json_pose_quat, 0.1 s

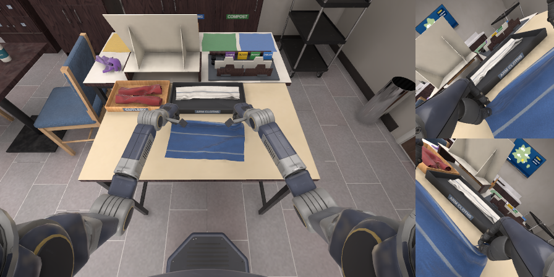R 642 -134 58, 20 5 -98, 96 20 21, 0, tips 15 41 125, 22 51 126, 4 50 126, -13 47 122, -27 49 109. L 643 147 55, 20 -4 -98, -96 20 -21, 0, tips 15 -37 125, 22 -51 126, 3 -49 126, -13 -47 121, -28 -49 110. Base. Head 0 56. Camera 105 0 707, 56 0 -83, 0 -100 0
{"right": {"position": [0.642, -0.134, 0.058], "rotation": [0.065, 0.626, 0.773, 0.083], "gripper": 0.000, "thumb": [0.015, 0.041, 0.125], "index": [0.022, 0.051, 0.126], "middle": [0.004, 0.050, 0.126], "ring": [-0.013, 0.047, 0.122], "little": [-0.027, 0.049, 0.109]}, "left": {"position": [0.643, 0.147, 0.055], "rotation": [0.065, -0.627, 0.772, -0.080], "gripper": 0.000, "thumb": [0.015, -0.037, 0.125], "index": [0.022, -0.051, 0.126], "middle": [0.003, -0.049, 0.126], "ring": [-0.013, -0.047, 0.121], "little": [-0.028, -0.049, 0.110]}, "base": [0.000, 0.000, 0.000], "head": [0.000, 0.979]}

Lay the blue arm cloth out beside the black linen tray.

{"right": {"position": [0.661, -0.135, 0.044], "rotation": [0.059, 0.626, 0.774, 0.072], "thumb": [0.017, 0.060, 0.118], "index": [0.020, 0.041, 0.122], "middle": [0.005, 0.044, 0.123], "little": [-0.028, 0.050, 0.109]}, "left": {"position": [0.660, 0.147, 0.040], "rotation": [0.058, -0.628, 0.773, -0.072], "thumb": [0.017, -0.058, 0.117], "index": [0.020, -0.041, 0.123], "middle": [0.004, -0.042, 0.123], "little": [-0.028, -0.050, 0.110]}}
